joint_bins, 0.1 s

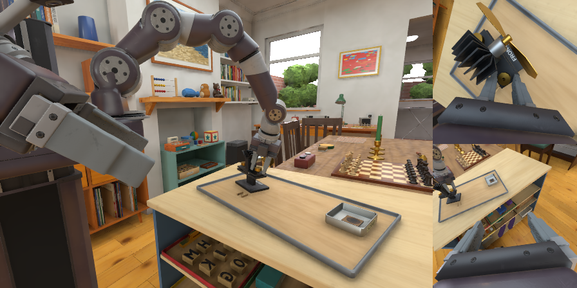R joints -20 -2 45 119 123 40 21, 372 53 277, 36 70 -62, 88 -47 -3, 94. L joints 57 45 33 72 -36 39 -102, 225 594 98, -34 16 -93, 92 28 -29, 34. Torso joints 748. Base. Camera 586 -56 326, -65 74 -18, 76 65 -3

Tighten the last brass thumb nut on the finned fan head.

128 128 128 128 128 128 128 255 128 126 132 125 128 129 167 91 128 128 128 128
